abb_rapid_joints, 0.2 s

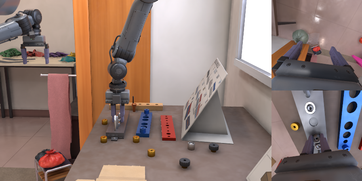R joints 25 84 -87 108 -31 -21 -72, 192 -469 44, 0 0 -100, -11 -99 0, 25. L joints 26 -13 -42 86 21 -115 25, 457 -76 249, 0 0 -100, 0 100 0, 94. Torso joints 559. Base. Camera -973 -480 466, 97 -5 -25, -5 -100 0
T_ROB_R: MoveAbsJ [25.1,84.4,-86.7,108.1,-30.7,-21.0,-72.1], vmax, fine, tool0;
T_ROB_R: g_MoveTo 24.7;
T_ROB_L: MoveAbsJ [26.1,-12.9,-42.5,86.0,20.5,-115.2,24.7], vmax, fine, tool0;
T_ROB_L: g_MoveTo 94.0;
Set_torso [559.1];
Set_base [0.0,0.0,0.0];

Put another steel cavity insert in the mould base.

T_ROB_R: MoveAbsJ [24.9,84.0,-86.8,107.5,-30.4,-20.9,-72.3], vmax, fine, tool0;
T_ROB_R: g_MoveTo 0.0;
Set_base [-0.1,0.0,0.0];
